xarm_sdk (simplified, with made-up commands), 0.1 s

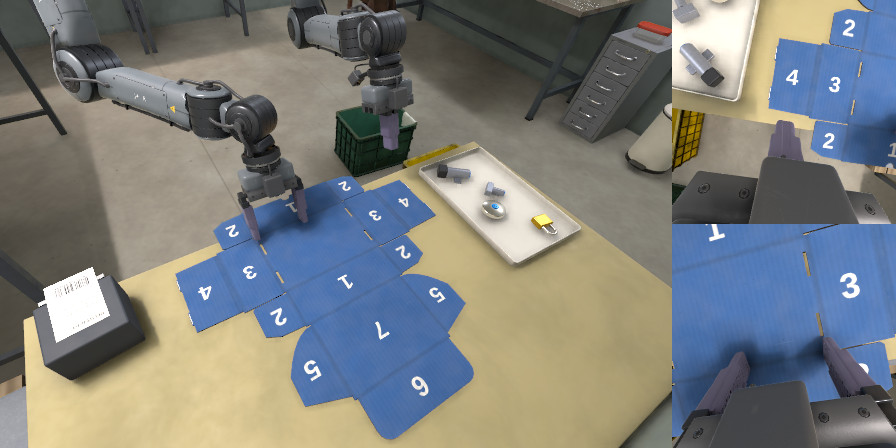R 539 -55 19, 38 -2 -93, -4 -100 0, 91. L 514 227 101, 38 0 -93, -1 -100 0, 0. Base. Camera 974 -211 555, -54 36 -76, 52 86 4
right.set_servo_cartesian([539.1, -55.0, 18.8, -180.0, -22.3, -2.4])
right.set_gripper_position(822)
left.set_servo_cartesian([514.5, 227.1, 101.4, 179.8, -22.2, -0.2])
left.set_gripper_position(0)
base.move(0.0, 0.0, 0.0)

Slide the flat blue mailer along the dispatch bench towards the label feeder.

right.set_servo_cartesian([517.0, -59.2, 5.9, -180.3, -20.6, -2.9])
right.set_gripper_position(823)
left.set_servo_cartesian([510.2, 226.8, 99.9, 179.8, -22.0, -0.2])
left.set_gripper_position(4)
base.move(-0.1, 0.1, 0.0)
